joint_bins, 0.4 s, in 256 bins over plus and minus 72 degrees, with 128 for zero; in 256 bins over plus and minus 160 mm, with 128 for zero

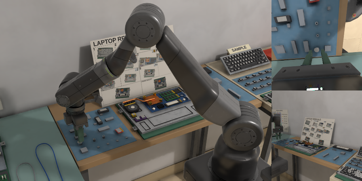R joints -53 51 75 0 53 143, 449 415 42, 0 0 -100, -100 -1 0, 30. Torso joints 433. Base. Camera -507 653 835, 76 -38 -52, -45 -89 -1

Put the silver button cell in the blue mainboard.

128 130 127 129 127 128 69 128 128 128 128
